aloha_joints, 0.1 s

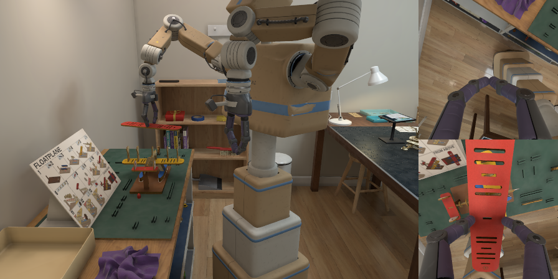R joints -40 134 21 115 -50 17 -77, 343 -404 288, 1 0 -100, -74 -68 -1, 44, tips 0 -31 146, 0 30 147. L joints 130 46 -115 115 -84 27 -115, 347 320 386, 0 0 -100, 0 -100 0, 0, tips 0 9 145, 0 -5 146. Torso joints 606. Base. Camera 778 967 667, -45 -84 -31, -88 48 -1
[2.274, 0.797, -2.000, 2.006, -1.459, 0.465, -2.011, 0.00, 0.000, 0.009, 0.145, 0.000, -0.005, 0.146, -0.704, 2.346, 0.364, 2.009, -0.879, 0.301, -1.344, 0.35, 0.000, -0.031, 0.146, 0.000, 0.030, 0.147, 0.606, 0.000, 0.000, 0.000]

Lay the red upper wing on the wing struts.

[2.274, 0.797, -2.000, 2.006, -1.459, 0.465, -2.011, 0.00, 0.000, 0.006, 0.144, 0.000, -0.001, 0.144, -0.680, 2.324, 0.313, 2.000, -0.875, 0.299, -1.581, 0.24, 0.000, 0.001, 0.133, 0.000, -0.015, 0.125, 0.606, 0.000, 0.000, 0.000]
